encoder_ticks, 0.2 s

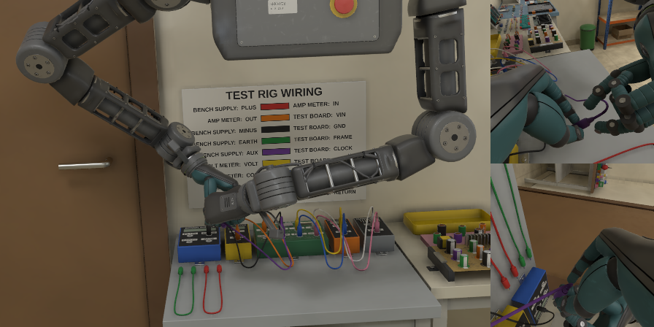R joints -2 10 -99 92 -70 -58 13, 127 164 147, 86 -1 -50, 0 100 -1, 10, tips 16 28 125, 16 64 126, 6 43 74, -10 40 66. L joints 43 61 -102 112 103 -41 -54, 163 165 138, -50 0 -87, -1 100 0, 0, tips 15 -36 125, 16 -57 126, 6 -44 66, -10 -41 58. Torso joints 589. Base. Camera -1296 153 610, 97 -3 -23, -4 -100 -4
2024,2167,923,3097,1250,1386,2196,10,16,28,125,16,64,126,6,43,74,-10,40,66,2538,2743,885,3317,3222,1581,1433,0,15,-36,125,16,-57,126,6,-44,66,-10,-41,58,589,0,0,2048

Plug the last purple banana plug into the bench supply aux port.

2030,2165,929,3089,1255,1396,2200,4,15,33,125,16,59,126,6,43,74,-10,40,65,2538,2743,885,3317,3222,1581,1433,0,16,-45,122,18,-47,123,6,-44,65,-10,-41,59,589,0,0,2048
